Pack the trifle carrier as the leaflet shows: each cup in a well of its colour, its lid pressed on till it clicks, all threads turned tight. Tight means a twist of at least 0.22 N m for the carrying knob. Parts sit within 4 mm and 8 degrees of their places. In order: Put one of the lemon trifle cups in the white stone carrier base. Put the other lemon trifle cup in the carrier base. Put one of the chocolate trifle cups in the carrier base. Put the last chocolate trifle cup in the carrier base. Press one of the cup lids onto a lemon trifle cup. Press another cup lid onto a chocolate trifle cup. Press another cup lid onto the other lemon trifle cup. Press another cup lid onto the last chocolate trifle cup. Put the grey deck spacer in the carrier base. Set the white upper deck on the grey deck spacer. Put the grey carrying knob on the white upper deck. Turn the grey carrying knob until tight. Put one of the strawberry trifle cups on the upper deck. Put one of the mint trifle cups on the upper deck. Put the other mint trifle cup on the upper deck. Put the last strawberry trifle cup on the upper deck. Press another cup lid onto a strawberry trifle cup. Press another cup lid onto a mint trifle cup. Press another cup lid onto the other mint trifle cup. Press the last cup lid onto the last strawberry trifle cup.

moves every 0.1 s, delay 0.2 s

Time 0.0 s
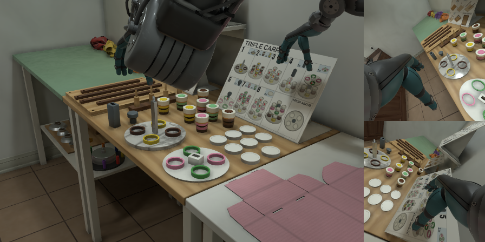C524 R591580535500600500443500582096t515488623i521606624m504606625r487607622e674522457 L472573477500600500557500418096t515512623i521394624m504394625r487393622e498530367

hold
B503500502
B510500508
B521500515
B533500523
B543500531
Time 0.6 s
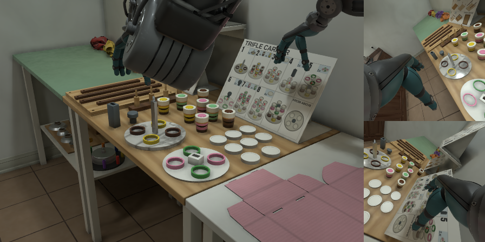C524 R583580539500600500441500581096t515488623i521606624m504606625r487607622e670522461 L466573478500600500560499420096t515512623i521394624m504394625r487393622e495530368

B552498537
B559496542
B565495546
B569493550
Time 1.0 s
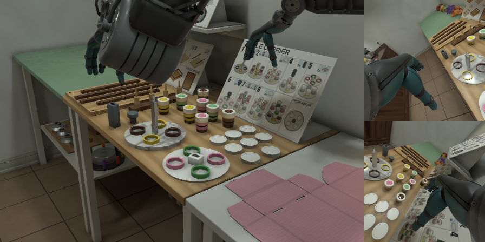C524 R553579556500600500433500574096t515488623i521606624m504606625r487607622e649522485 L443573482501600500568500427096t515512623i521394624m504394625r487393622e485530375

B571490551
B571487551
B568485549
B564483547
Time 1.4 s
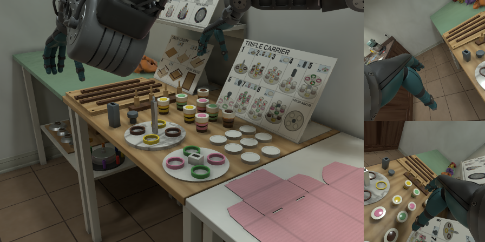C524 R518579572500600500424500565096t515488623i521606624m504606625r487607622e618522517 L418573485500600500577500436096t515512623i521394624m504394625r487393622e471530385

B558483543
B550483539
B541484533
B532487526
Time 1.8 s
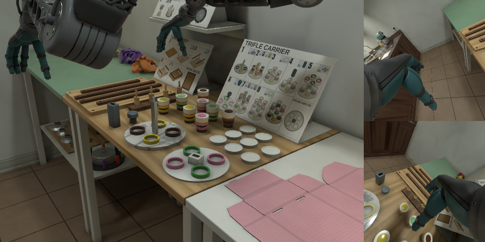C524 R480579587500600500416500554096t515488623i521606624m504606625r487607622e590522544 L393573487500600500585500447096t515512623i521394624m504394625r487393622e460530395

B523491518
B513495510
hold
hold
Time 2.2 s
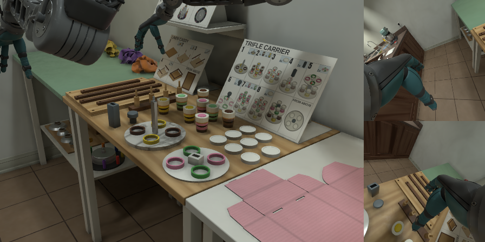C524 R468579591500600500413500550096t515488623i521606624m504606625r487607622e577522555 L386573488501600500587500451096t515512623i521394624m504394625r487393622e456530399

hold
hold
hold
hold
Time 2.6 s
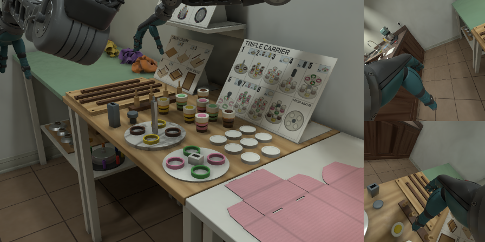C524 R468579591500600500413500550096t515488623i521606624m504606625r487607622e577522555 L386573487501600500587500451096t515512623i521394624m504394625r487393622e456530399

hold
Ri501500500r500492501
Ri502500500m501500500r500462496
Rm502500500r502438471
Ri502500500m502500500r503449450
Rr503475455
Rr501496475
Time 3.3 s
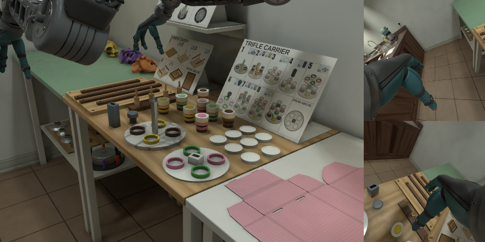C524 R468580591500600500413500550096t515488623i523605624m505606625r488551604e577522555 L386573487501600500587500451096t515512623i521394624m504394625r487393622e456530399

hold
Rr500501496
R505500497500502500500t500511501i500485501m500488500
R514500493500506500500t500512501r500500499
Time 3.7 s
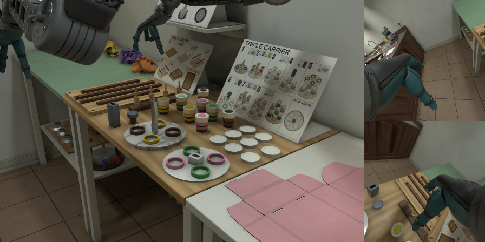C524 R468580591500600500413500550096t515488623i524605624m506606625r490540567e577522555 L386573487501600500587500451096t515512623i521394624m504394625r487393622e456530399

R522507490501510500500t500513501i500488500m500488500
R523519489501514500500t500505500m500495500
R519533490500517500500t500505500m500495500
R513543492500518500500t500504500i500498500m500498500
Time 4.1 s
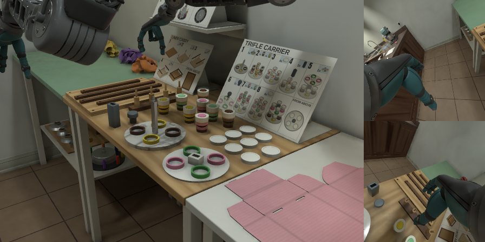C524 R474581588500600501419500558075t515501624i524590625m506593625r490540566e583524551 L386573487501600500587499451096t515512623i521394624m504394625r487393622e456530399

R508548495500518500500t500513500i499493500m500494499r500500498
R506550497500518500500t500505500i500497500m500497500r500500499
R505548498500518500500t500498500i500502500m500499500r500500501
R505545498501517500500r500500501
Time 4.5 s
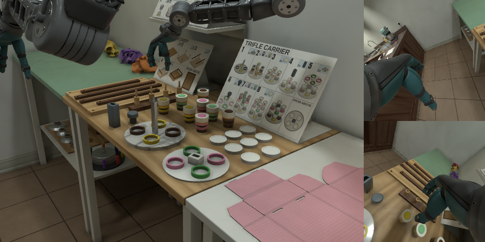C524 R479599585500600500436500577061t515510625i523585625m506587625r490540565e580533538 L386573487501600500587499451096t515512623i521394624m504394625r487393622e456530399

R504538497501514500500m500501500e482512481
R503528498500509500500e486507488
R501516500500505500500e491504493
R500507499e495502496
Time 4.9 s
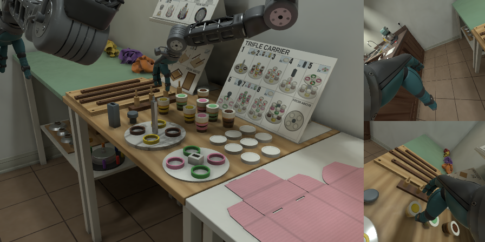C524 R481616584500600500454500589067t515506625i524588625m506588625r490540566e573538530 L386573487500600500587499451096t515512623i521394624m504394625r487393622e456530399

R500502500501501500500e499500499
hold
hold
hold
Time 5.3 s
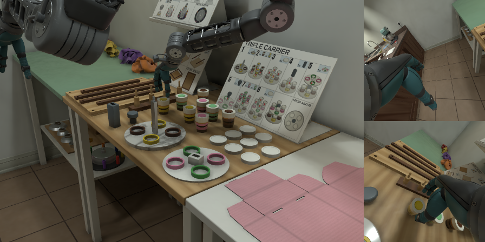C524 R482619584500600500457500591067t515506625i524588625m506588625r490540566e572538529 L386573487500600500587500451096t515512623i521394624m504394625r487393622e456530399

R500511501t500505500i500495500m500495500
R500522502
R500527501i500495500m500495500
R500523501t500504500i500495500m500495500
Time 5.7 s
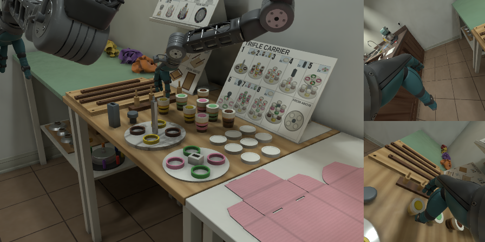C524 R482622585500600500457500590062t515508625i524585625m506585625r490540566e570539529 L386573487501600500587500451096t515512623i521394624m504394625r487393622e456530399

R500516501t500504500i500495500m500495500
R500509500t500504500i500495500m500495500
Rt500504500i500495500m500495500
R500500500t500504500i500495500m500495500
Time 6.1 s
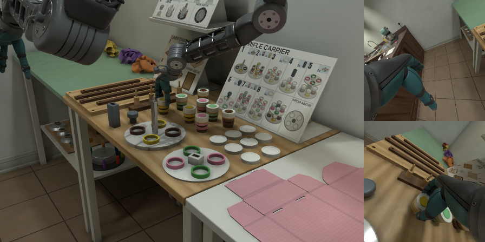C524 R482630585500600500458500591051t515513625i524579625m506579625r490540566e565539528 L386573487500600500587500451096t515512623i521394624m504394625r487393622e456530399

Rt500504500i500495500m500495500
Rt500500499i500498500m500495500
Rt500501500m501500500
Rt501510499i499496499m500497499r500500499
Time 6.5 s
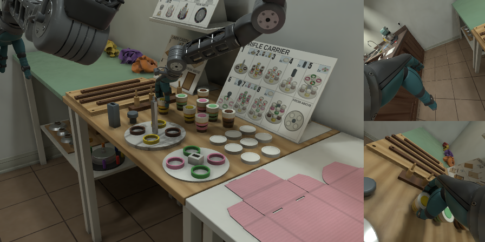C524 R482630585500600501458500591043t515515625i524574626m506573625r490540566e565539528 L386573487501600500587500451096t515512623i521394624m504394625r487393622e456530399

Rt501519497i499492498m500494498r500500497
R500499499t501523495i499489498m499491497
R499492494500497500500m500490497r500500497
R499483486500493500500t502522496i499488498m500489497r500500497
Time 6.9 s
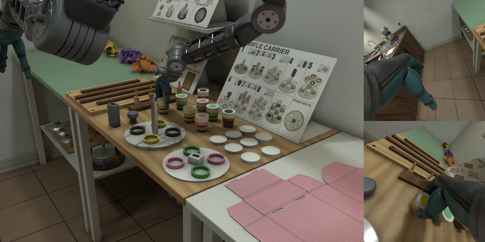C524 R482630585500600500458500591040t515518624i524574625m506573625r490540564e566539528 L386573487501600500587500451096t515512623i521394624m504394625r487393622e456530399

R498477473500487500500r500500497
R498476460499483500500r500500497
R497480451499481500500
R497487448500480500500t502522495r500501497e523495502
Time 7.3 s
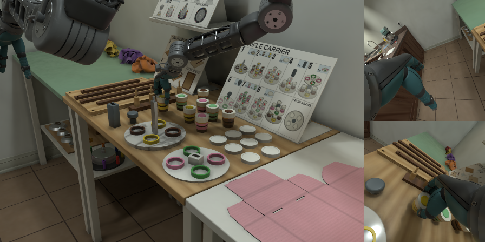C524 R481622575500600500444500583040t515518625i524573625m506573625r490540560e575539527 L386573487501600500587499451096t515512623i521394624m504394625r487393622e456530399

R496494448500480500500
R496498452499482500500
R497500461499486500500r500501499
R498500473500491500500
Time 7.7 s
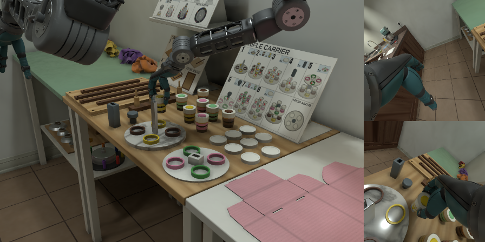C524 R479619554500600500423500564040t515518625i524573625m506573625r490541557e583537527 L386573487501600500587499451096t515512623i521394624m504394625r487393622e456530399

R499500487500495500500
Rr500501499
R500499500
hold
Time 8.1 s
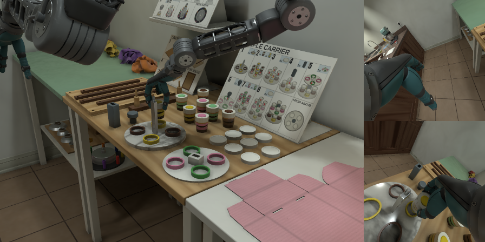C524 R479619547500600500418500557040t515518625i524573625m506573625r490542556e584537527 L386573487501600500587499451096t515512623i521394624m504394625r487393622e456530399

R500501500
R499506502
R499512502
R500515501500500499500
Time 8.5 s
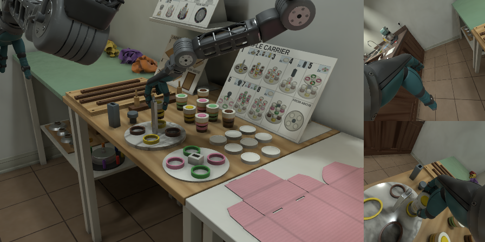C524 R479620547500600500418500557040t515518625i524573625m506573625r490543556e583537527 L386573487501600500587500451096t515512623i521394624m504394625r487393622e456530399

R500513500
R499510500
R500508500
R500506500
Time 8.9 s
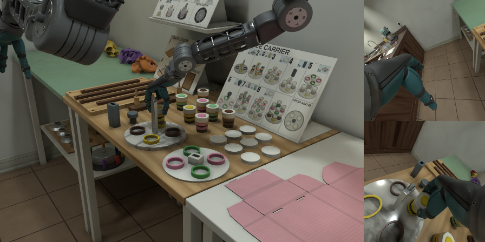C524 R479625547501600500418501557040t515518625i524573625m506573625r490543556e581538525 L386573487500600500587500451096t515512623i521394624m504394625r487393622e456530399

R501505500
R500503500
hold
hold
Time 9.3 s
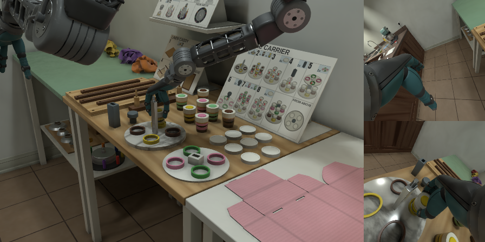C524 R479627547501600500418501557039t515518625i524573625m506572625r490543556e580539525 L386573487501600500587500451096t515512623i521394624m504394625r487393622e456530399

Rt502512498i499494499m500495499
R500500499t500501500i500500501m500500501
Rt500498500i500502500m500502500
Rt500496500i500504500m500504500
R501500500t500491499i500511499m500511499r500499503
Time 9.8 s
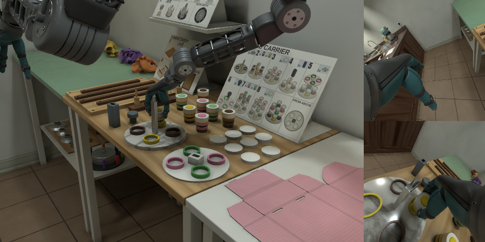C524 R479627547501600500418501557042t515516625i524574626m506573626r490543556e580539525 L386573487501600500587500451096t515512623i521394624m504394625r487393622e456530399

R500498500t500488500i500514500m500515500r500498506
R501489501500501500500t500492500i500510500m500510500r500497506
R504479503500503500500t500497500r500499506
R516474510500509500500r500500504
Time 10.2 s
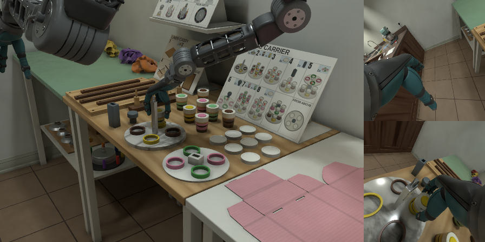C524 R479627547501600500418501557065t515506624i524587626m506587625r490541560e581538525 L386573487501600500587499451096t515512623i521394624m504394625r487393622e456530399

R529477517500514500500r500500503e528493498
R539485521500518500500r500500502e530492495
R543493525500519500500
R542501524500518500500i499500500
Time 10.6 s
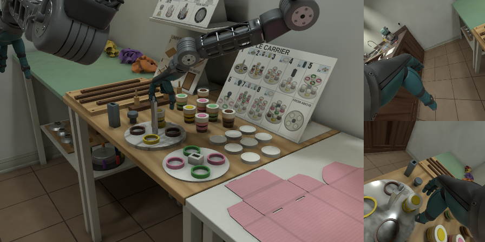C524 R487617552501600500427501568068t515505624i524589626m506588625r490540565e591536524 L386573487501600500587499451096t515512623i521394624m504394625r487393622e456530399

R539507522500516500500
R529508516500512500500
R520506511500508499500
R509503506
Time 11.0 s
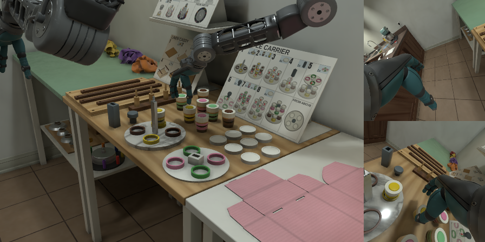C524 R503618561500600500445501584068t515505624i523589626m506588625r490540566e599533520 L386573487501600500587499451096t515512623i521394624m504394625r487393622e456530399

hold
hold
R500500500
R500502500t500506500i500496500m500495500
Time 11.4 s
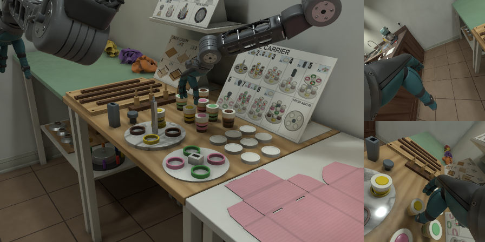C524 R507619563501600500449501586068t515505624i523589626m506588625r490540566e600533519 L386573487501600500587500451096t515512623i521394624m504394625r487393622e456530399

R500512500
R500523500t500505500m500495500
R500527499t500505500i500496500m500495500
R500524499i500496500m500495500
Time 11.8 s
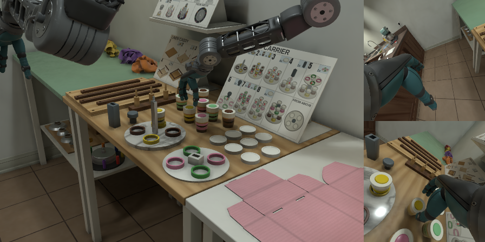C524 R507624563501600500449501586059t515510624i523585626m506583625r490540566e598534518 L386573487500600500587500451096t515512623i521394624m504394625r487393622e456530399

R500516500t500504500i500496500m500495500
R500508500t500504500i500496500m500495500
R500502501t500504500i500495500m500495500
Rt500504500i500495500m500495500
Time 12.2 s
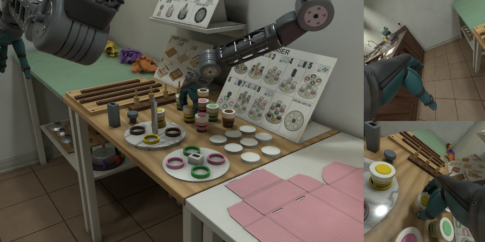C524 R507631563501600500449501586048t515515624i523580626m506577626r490540566e594536517 L386573487500600500587500451096t515512623i521394624m504394625r487393622e456530399

R501501500500501500500t500499500i500494500m500495500
Ri500494500m500500499
Ri500497500
R500500499t501510499i500497499m500496499r500500499
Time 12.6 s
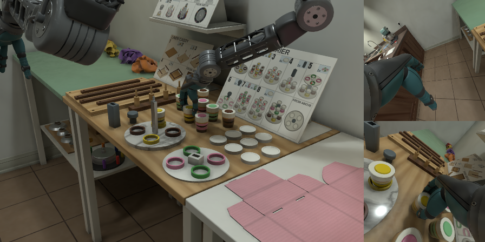C524 R507631563501600500450501587043t515515624i523574626m506573626r490540566e594536516 L386573487501600500587500451096t515512623i521394624m504394625r487393622e456530399

Rt501519497i500494498m500491498r500500497
R500498499500499500500t502524495i499490498m500489497
R501489499500497500500r500500497e509494507
R502476496500494500500i499489498m500488497r500500497e518489512
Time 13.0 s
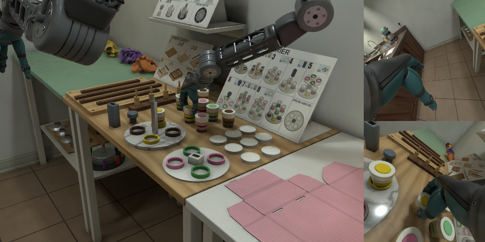C524 R507631563501600500450501587040t515518624i524573625m506572625r490540563e594536516 L386573487501600500587499451096t515512623i521394624m504394625r487393622e456530399

R503462492501490500500t501518496i499490498m500490497e528481518
R505453486500486500500t501516497i499491498m500491497r500500497
R503448480500483500500t501519496m499490497
R499449475499482500500t501521496i498490498m499489497r500501497
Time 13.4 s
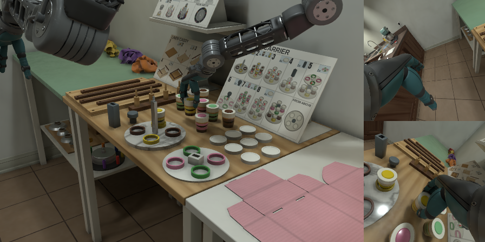C524 R509615559501600501437500577040t515518624i524573625m507572625r490540560e604530523 L386573487501600500587499451096t515512623i521394624m504394625r487393622e456530399

R490457465499482500500t501522496i498489498
R481468458499482500500r500501498
R473481452500482500500t501522495r500501499
R469490452500482501500e482511505
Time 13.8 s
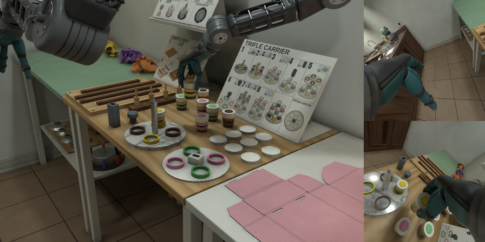C524 R505600546501600500421501561040t515518624i523573625m506572625r490542557e611522530 L386573487501600500587499451096t515512623i521394624m504394625r487393622e456530399

R466500453499482500500r500501499
R464508455499482500500
R463519460499482500500
R464528466500482500500
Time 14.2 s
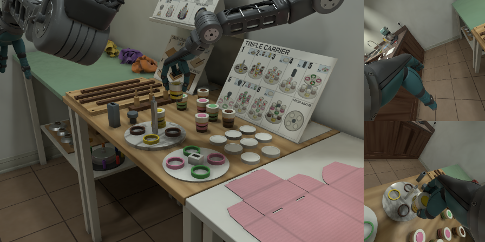C524 R491599527501600500408501539039t515518624i523573625m506572625r490543556e601528531 L386573487500600500587500451096t515512623i521394624m504394625r487393622e456530399

R467536477500483501500
R471540486499485501500
R480535495499488500500
R486525499500492500500
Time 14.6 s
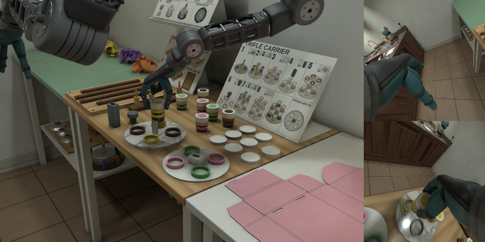C524 R478613516501600501401501516039t515518624i523573625m506572625r490543556e586535530 L386573487500600500587500451096t515512623i521394624m504394625r487393622e456530399

R494514500500496500500
hold
R500500501
hold
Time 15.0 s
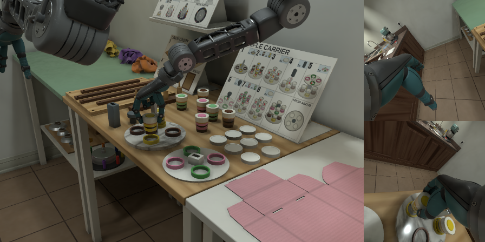C524 R474620516501600501400501509039t515518624i523573625m506572625r490543556e580536531 L386573487501600500587500451096t515512623i521394624m504394625r487393622e456530399

R500501500
R501506500
R502512500499500500500
R502513500
R500512500
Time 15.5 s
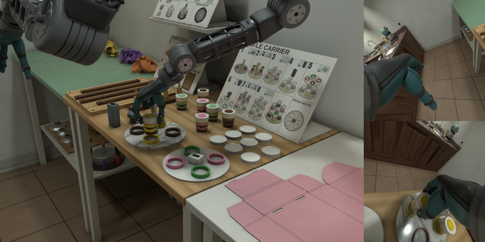C524 R475622516501600500400501509039t515518624i523573625m506572625r490543556e580537531 L386573487501600500587499451096t515512623i521394624m504394625r487393622e456530399

R500510500
R500508500
R501507500
R501505499
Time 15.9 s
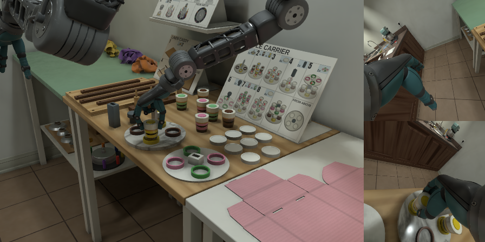C524 R475626516501600500400501509039t515518624i523573625m506572625r490543556e578537530 L386573487501600500587500451096t515512623i521394624m504394625r487393622e456530399

R501503500
R501502500
hold
hold
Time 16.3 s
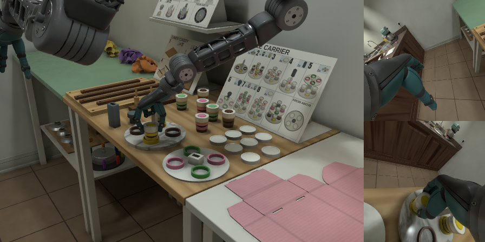C524 R475628516501600500400501509039t515518624i523573625m506572625r490543556e578538529 L386573487500600500587500451096t515512623i521394624m504394625r487393622e456530399

Rt500516497i499492498m501491497
R501500500t500506499i500497499m500497499
Rt500499500i500501500m500501500
Rt500497500i500503500m499503500
Rt500495500i500505500m500504500
R500498500t500486500i500515500m500516500r500498504
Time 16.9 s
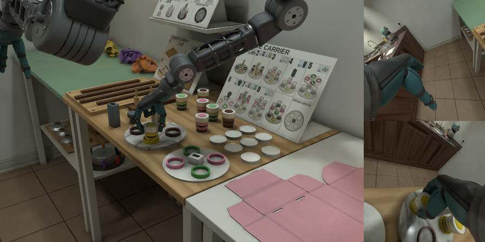C524 R475628516501600500400501509043t515517624i524575625m506574625r490543556e578538529 L386573487501600500587500451096t515512623i521394624m504394625r487393622e456530399

R501487499t500490500i500512500m501514500r500497506
R504476499i500507500m501508500r500498507
R515469496500503500500r500500506
R526470494500506500500r500500504e533490499
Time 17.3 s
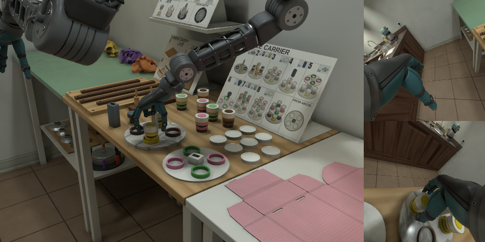C524 R475625516501600500400501509068t515505624i524588625m506588625r490540561e580537530 L386573487501600500587500451096t515512623i521394624m504394625r487393622e456530399

R534479496500512500500e538491489
R536488505500517500500
R536495510500520500500
R535497513501520500500
